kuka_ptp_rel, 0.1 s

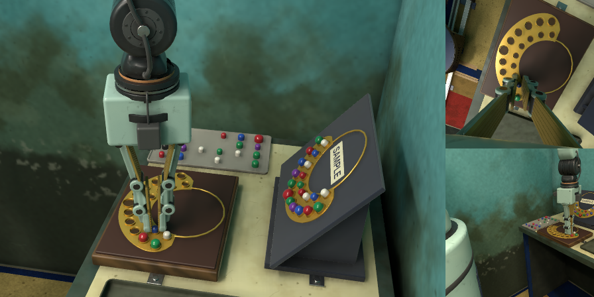R joints -15 56 109 -1 15 -90, 738 183 56, 0 0 -100, 97 26 0, 10. Torso joints 228. Camera 934 -467 639, -11 83 -55, 99 15 3

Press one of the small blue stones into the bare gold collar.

PTP_REL {A1 0.11, A2 -0.13, A3 0.13, A4 0.15, A5 -0.03, A6 -0.25}
GRIP(25.3)
